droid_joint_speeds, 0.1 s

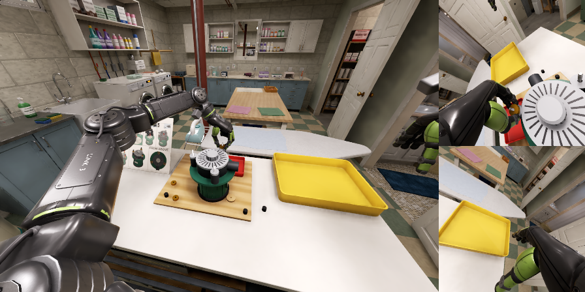R joints 119 44 -93 84 -96 81 -137, 578 -239 1209, -1 0 -100, 100 -4 -1, 96, tips 15 -12 123, 21 106 124, 4 106 125, -13 107 122, -28 104 102. L joints 106 46 -103 63 129 -72 -55, 581 278 1079, -1 2 -100, -40 92 2, 16, tips 14 -30 124, 24 -60 126, 5 -61 124, -10 -40 60, -21 -40 54. Torso joints 435. Base. Camera 103 42 1424, 74 39 -55, 47 -88 0

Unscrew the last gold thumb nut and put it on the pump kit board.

[0.00, -0.01, 0.00, -0.02, 0.00, 0.00, -0.01, 0.00, 0.000, 0.000, 0.000, 0.000, 0.000, 0.000, 0.000, 0.000, 0.000, 0.000, 0.000, 0.000, 0.000, 0.000, 0.000, 0.66, 0.21, -0.85, 0.90, -0.76, 1.00, 2.22, 0.99, 0.000, 0.000, 0.000, 0.000, 0.000, 0.000, 0.000, 0.000, 0.000, 0.000, 0.000, 0.000, -0.004, 0.001, -0.011, -0.004, 0.000, 0.000, 0.00]
